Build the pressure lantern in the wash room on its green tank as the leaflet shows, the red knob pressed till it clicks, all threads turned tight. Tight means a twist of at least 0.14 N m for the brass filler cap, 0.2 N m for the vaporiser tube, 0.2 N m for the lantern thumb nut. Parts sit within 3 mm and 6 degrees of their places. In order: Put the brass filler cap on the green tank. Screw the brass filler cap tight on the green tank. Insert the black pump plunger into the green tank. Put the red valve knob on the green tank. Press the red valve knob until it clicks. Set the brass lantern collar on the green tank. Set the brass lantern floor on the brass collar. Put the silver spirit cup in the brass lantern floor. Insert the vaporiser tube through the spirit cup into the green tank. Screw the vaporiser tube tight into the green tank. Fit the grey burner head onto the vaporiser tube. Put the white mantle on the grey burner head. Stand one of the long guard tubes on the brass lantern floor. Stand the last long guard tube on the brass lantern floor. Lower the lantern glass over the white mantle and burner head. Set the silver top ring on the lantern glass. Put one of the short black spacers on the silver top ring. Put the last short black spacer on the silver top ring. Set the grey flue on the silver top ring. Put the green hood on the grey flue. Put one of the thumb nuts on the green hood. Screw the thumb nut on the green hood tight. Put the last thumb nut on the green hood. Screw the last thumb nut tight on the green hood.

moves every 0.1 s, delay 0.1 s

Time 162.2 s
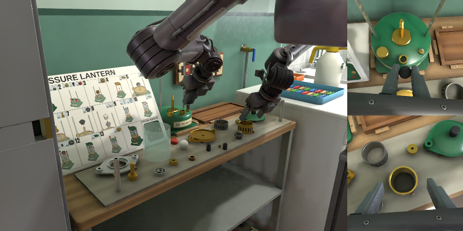C519 R572590503476581553591499541072e641510529 L512575507471581550587500550019e488517403

L500499499
hold
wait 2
R500500499
L500500499
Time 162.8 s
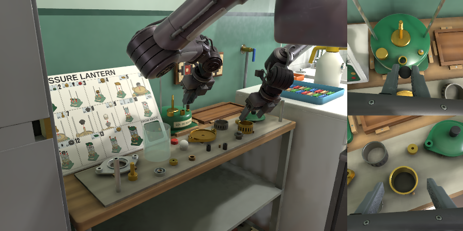C519 R572590503476581553591499541072e641510529 L512575507471581551587500550019e488517403

hold
hold
L499499500
L495500505500501500500
L492501510
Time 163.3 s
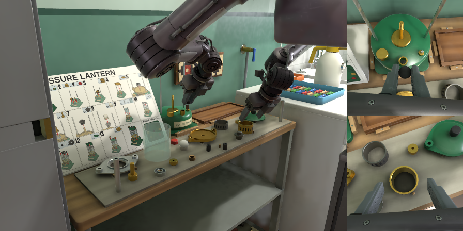C519 R572590503476581553591499541072e641510529 L512575508471581551587500550019e488517403

L490502513501501500500
L490502512501501500500
L495502507500501500500
L499503501
